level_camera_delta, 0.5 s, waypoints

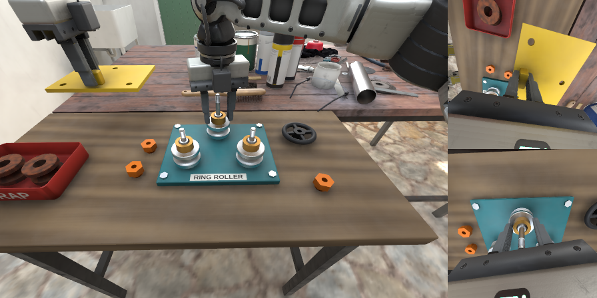R -12 231 358, 0 100 0, 98 0 22, 43. L -254 140 353, 0 100 0, -2 0 100, 16. Base. Head 0 43. Camera 1099, 0 68 73, 100 0 0

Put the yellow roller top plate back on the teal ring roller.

R500446499500500500500 L501496500502500500484 B500500500
